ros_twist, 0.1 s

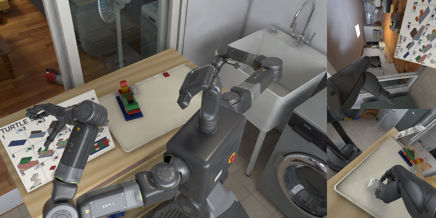R 272 -539 57, 0 0 -100, 22 98 0, 15, tips 15 26 124, 16 67 125, 7 44 68, -10 40 60, -21 40 54. L 423 369 413, 37 69 -62, -92 36 -15, 96, tips 15 12 123, 21 -106 124, 4 -106 125, -13 -107 122, -28 -104 102. Base. Camera -268 670 1201, 40 -57 -72, -80 -60 4

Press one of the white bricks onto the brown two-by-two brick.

right_twist: {linear: {x: 0.119, y: 0.153, z: 0.103}, angular: {x: -0.01, y: 0.00, z: -0.82}}
right_gripper: {position: 0.000}
right_thumb: {thumb_x: 0.000, thumb_y: 0.000, thumb_z: 0.000}
right_index: {index_x: 0.000, index_y: 0.000, index_z: 0.000}
right_middle: {middle_x: 0.000, middle_y: 0.000, middle_z: -0.018}
right_ring: {ring_x: 0.001, ring_y: 0.008, ring_z: -0.013}
right_little: {little_x: -0.003, little_y: 0.008, little_z: -0.012}
left_twist: {linear: {x: 0.000, y: 0.000, z: 0.000}, angular: {x: 0.00, y: 0.00, z: 0.00}}
left_gripper: {position: 0.096}
left_thumb: {thumb_x: 0.000, thumb_y: 0.000, thumb_z: 0.000}
left_index: {index_x: 0.000, index_y: 0.000, index_z: 0.000}
left_middle: {middle_x: 0.000, middle_y: 0.000, middle_z: 0.000}
left_ring: {ring_x: 0.000, ring_y: 0.000, ring_z: 0.000}
left_little: {little_x: 0.000, little_y: 0.000, little_z: 0.000}
cmd_vel: {linear: {x: 0.000, y: 0.000}, angular: {z: 0.00}}
